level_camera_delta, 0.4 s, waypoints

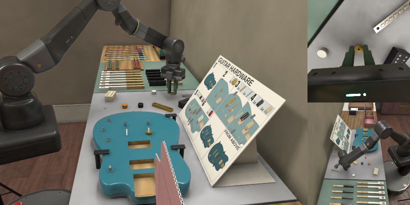R 102 469 1105, 2 100 1, 86 -1 -51, 20. Camera 1303, 1 43 90, 100 -2 0

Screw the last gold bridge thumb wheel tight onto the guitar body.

R481425453503482492480
